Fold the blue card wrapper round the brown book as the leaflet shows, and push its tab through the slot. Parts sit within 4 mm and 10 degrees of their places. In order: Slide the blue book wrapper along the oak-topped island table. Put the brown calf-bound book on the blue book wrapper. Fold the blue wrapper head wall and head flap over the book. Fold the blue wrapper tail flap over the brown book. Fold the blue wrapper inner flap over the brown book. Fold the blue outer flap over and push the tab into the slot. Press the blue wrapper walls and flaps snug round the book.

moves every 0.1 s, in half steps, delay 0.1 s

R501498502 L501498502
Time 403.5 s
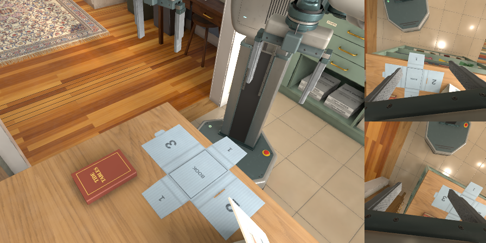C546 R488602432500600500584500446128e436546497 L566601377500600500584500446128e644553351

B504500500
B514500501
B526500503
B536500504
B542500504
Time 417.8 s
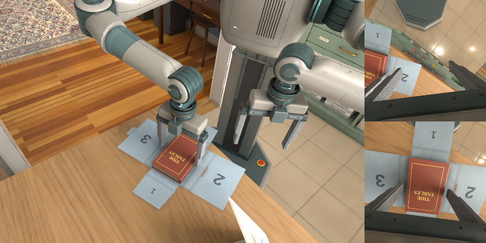C546 R507659369500600500583500444119e447578427 L565640366500600501600500493128e642580332

R446470471500578500500 L478546605500446500500
R428478461500586500500 L453546606500446500500
R416484452500588500500 L433544604500446500500e365550507
R413488442500588500500 L418540597500446500500e353546514
R414492437500588500500 L407534591500444500500
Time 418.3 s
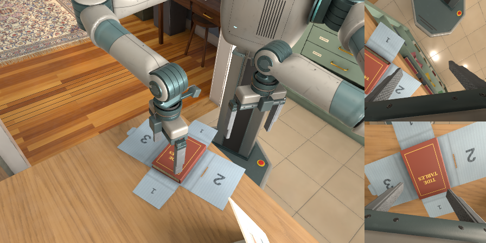C546 R496653362500600500544500410119e445575429 L558649385500600500596500528128e627589332

R428496433500588500500 L406528581500444500500
R448500431498588501500 L410520571500444500500
R473504437498588501500 L423514559501446502500
R496506449498586501500 L437508546501446502500e423520526
R510506466499574503500 L458504531499454503500e449502516
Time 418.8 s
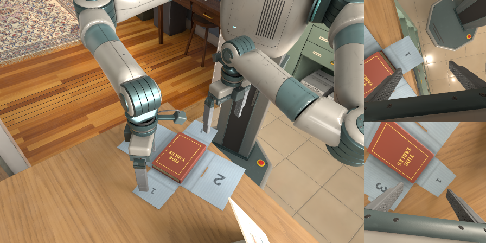C546 R485654349501600501487501401119e447576426 L542654399501600500580499561128e600596337

L476502519e470494508
R508500493498524501500
L496498505500494500500
L499498503
hold
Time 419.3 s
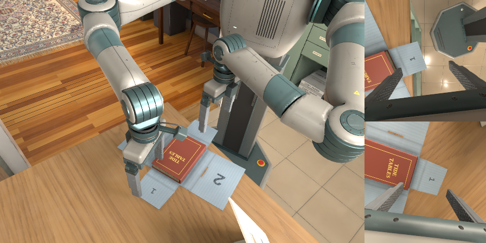C546 R486654346500600500461500408119e450577423 L537654402500600500568500573128e593596339

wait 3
R503498501 L503498501
hold
hold
R503502489500506500460 L498504508501496502460
R502508476500510500460 L492510518501490502460
R500518456501514502460 L487522529500486500460
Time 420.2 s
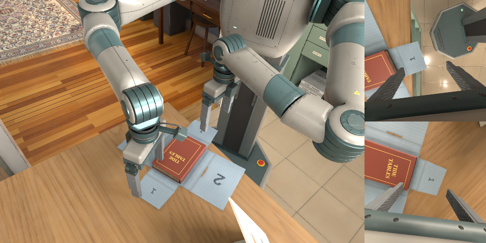C546 R486654345500600500460500408105e451577423 L537655402500600500567500574099e593596339

R498526445501516502460 L482530536500484500460
R497534444501516502460 L482538533500484500460
R497538451498516501460 L485540530498484501460
R499538463498516501460 L492536521498482501466
R500534479498516501500 L496532514501484502500
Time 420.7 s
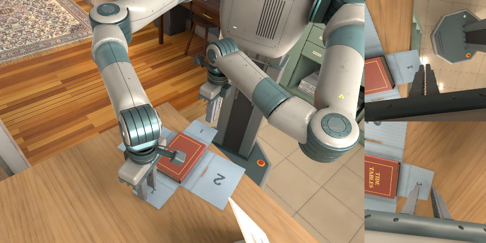C546 R485660335500600501451501413018e459580416 L534661407500600500559500580000e588602343

R501530490 L497526506506488499500
R501526497 L497522499510494497500
R502522499 L494514494509496495500
R501516502 L494508490
L495498491
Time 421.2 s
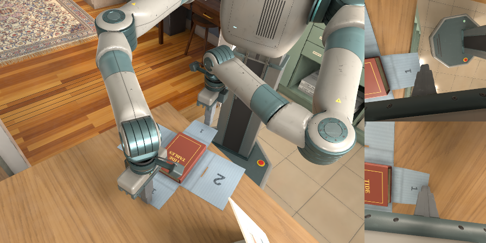C546 R485665333500600501446500416000e462584414 L533666408502600504554496584000e589606344

L496492493497500502500
L497486495493500504500
L497482495490500506500
L496476493488500507500
L496472493488500507500
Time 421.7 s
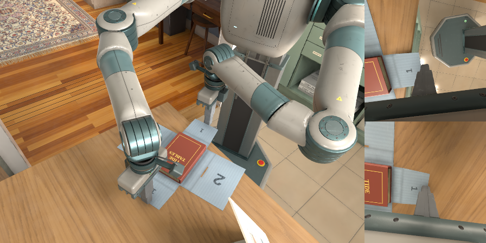C546 R485665333500600500446500416000e463584414 L533664408501600502554498584000e588605344

L494466490486500508500e484462493
L492462486485500511500e482446492
L487458478482500513500e480424486
L483458471479500515500
L477466460474500515500
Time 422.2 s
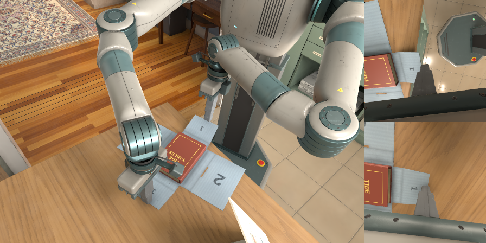C546 R485665333500600500446500416000e463584414 L532658406495600493554509584000e585598343

L470478453472500516500
L463486441472498516500
L462490439477500516500
L472506452484500512500
L483528471
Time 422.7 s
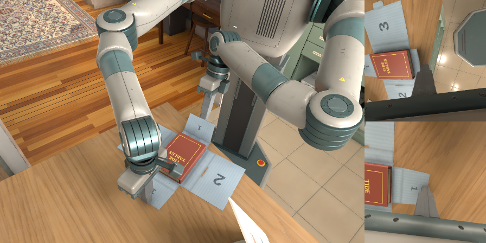C546 R485665333500600500446500416000e463584414 L526654396485596477552528581000e582590342

L492554486495500503500
L496566493
L496546493
L495516491
L490486483
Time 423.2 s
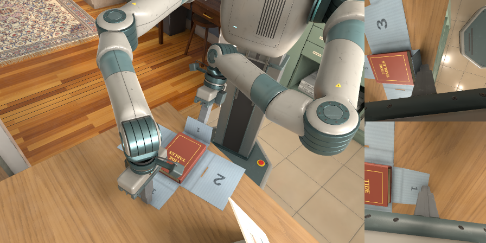C546 R485665333500600500446500416000e463584414 L524663393483595474551531580000e584595342

L486474476
L482472469
L480474465501500502500
L481480467506504510500
L485484467515508521500
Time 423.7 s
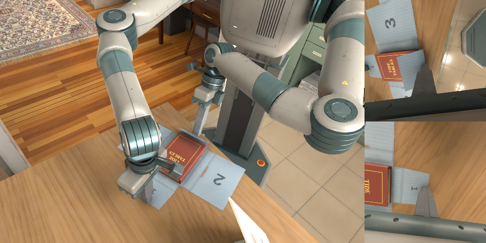C546 R485665333500600500446500416000e463584414 L521659389483595474551531580000e585592341

L491488466525510527500e625520464
L499490463534512526500e647526465
L502492464537510520500
L503494466535508512500
L501496469532504507500
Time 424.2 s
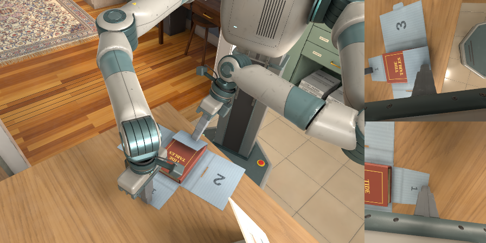C546 R485665333500600500446500416000e463584414 L520657382468594493552524582000e605594335

L499498470531504505500
L499502466535502508500
L498508462538502510500
L498516469531502510500
L498524480
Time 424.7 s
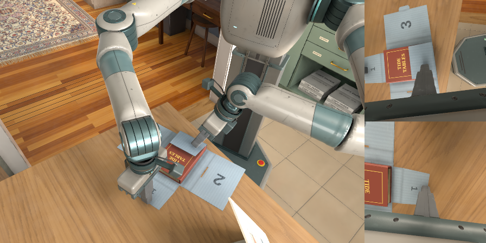C546 R485665333500600500446500416000e463584414 L519657376464592515554507584000e621596334

L498520492
hold
hold
hold
hold
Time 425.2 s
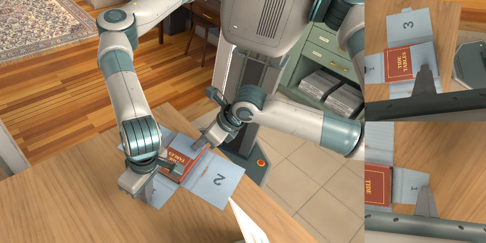C546 R485665333499600500446500416000e463584414 L519658374461590521554504584000e626598334

R501504502
R499498498
R489494485
R481494472
R482498473495502503500
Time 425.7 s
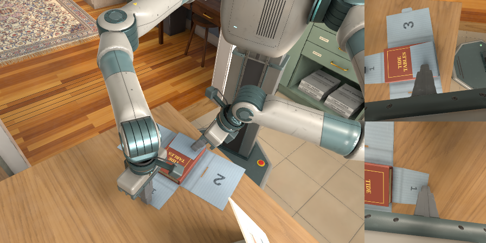C546 R484665332500600501446500416000e463584413 L519658374461590521554504584000e626598334

R491504484490500506500
R501506502490500506500
R504502511
R504496511498500501500
R503492510502500499500
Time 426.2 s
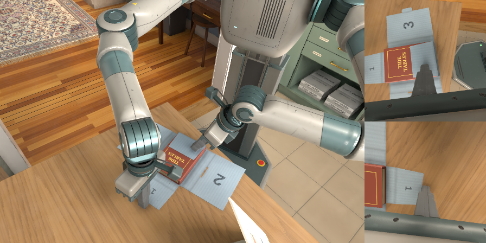C546 R483665330497600496446495416000e463584413 L519658374461590521554504584000e626598334

R504488507505500497500
R505484509507500496500
R505478509509500495500
R506472510509500495500
R508468514510500494500
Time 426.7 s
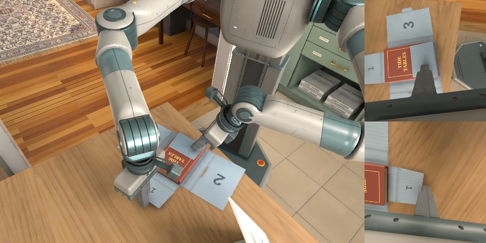C546 R483663330498600498445498416000e463582413 L519658374461590521554504584000e626598334

R510462517512500493500
R514460524516500491500
R519458533519500489500
R527470542525500483500
R532482551530500480500
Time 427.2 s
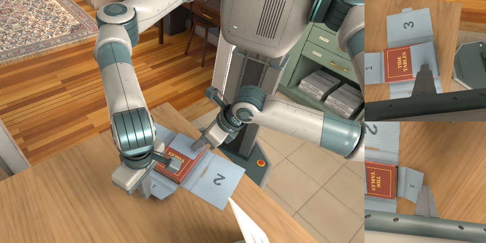C546 R485655333503600506445507416000e464579412 L519658374461590521554504584000e626598334

R538492561534500478500
R539496563534500478500
R529508550526500485500
R519528533
R510554517
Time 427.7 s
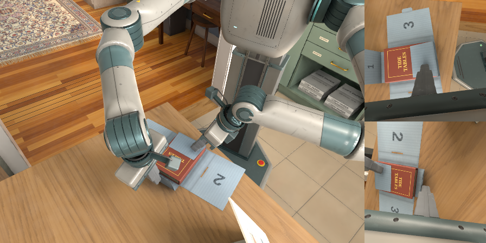C546 R491654343516596524448529420000e467581410 L519658374461590521554504584000e626598334

R505566509
R505548509
R507516512
R509488520
R513474527
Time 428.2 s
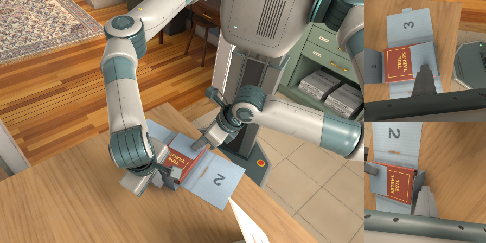C546 R493662344516595526448531421000e469586410 L519658374461590521554504584000e626598334

R518472531
R520474535498500497500
R518480536493504488500e448494537
R516484535485508479500e428506556
R507488535475512473500
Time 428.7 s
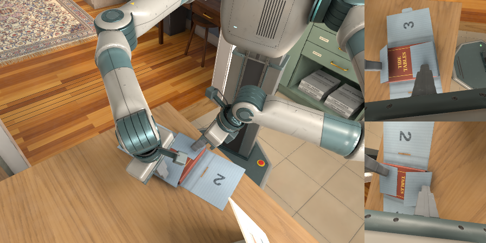C546 R496658350519595524448530420000e462584414 L519658374461590521554504584000e626598334

R502490538468512473500
R499492538465510479500
R500494535467506487500
R500498535470504492500
R501500534472502496500
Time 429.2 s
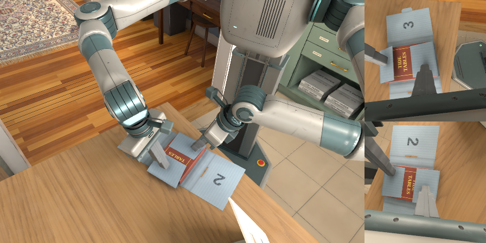C546 R497656356532595502446520418000e444587431 L519658374461590521554504584000e626598334

R502506538466502494500
R503510545464502491500 L502518499
R504510539472502491500
R504510530
hold
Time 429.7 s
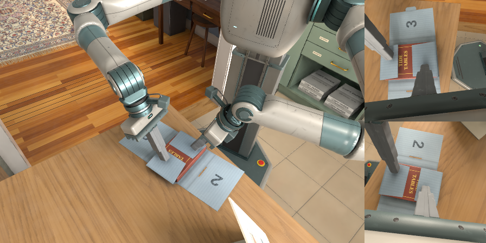C546 R497656362536591480445503417000e433591448 L519658375461590522554503584000e626598334

hold
hold
hold
hold
hold
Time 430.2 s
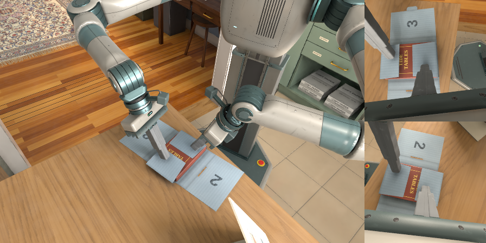C546 R497656363537590478445502417000e431592452 L519658375461590522554503584000e626598334

hold
hold
R503508505
hold
hold
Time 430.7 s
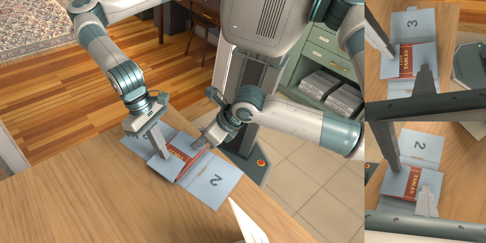C546 R497656363537591479445503417000e431592452 L519658375461590522554503584000e626598334

hold
R496498505513508502500
R487492501525516504500
R478490483538516506500
R473492458546510508500
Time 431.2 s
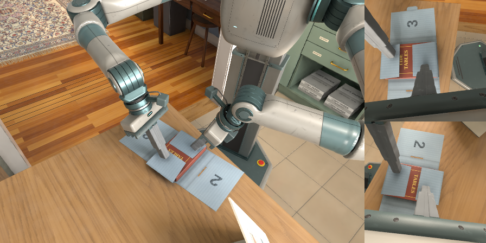C546 R496656363535592483441508419000e432591450 L519658375461590522554503584000e626598334

R475498445544502509500
R480504447537496508500
R484506454533494509500
R485510458528494509500
R488520456527492514500
